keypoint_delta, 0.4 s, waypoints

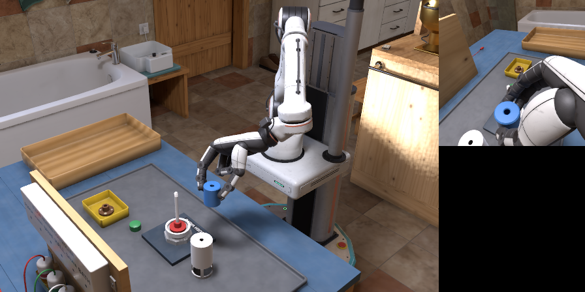R -17 756 1042, -39 77 -51, -79 1 61, 40, tips 21 35 177, 34 96 178, 9 96 178, -14 58 80, -31 59 73. Base. Camera 972, 0 51 86, 100 0 0

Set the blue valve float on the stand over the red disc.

R430452518473500516502499505t501514497i499492498m500494498r500502499l500500499 B500500500
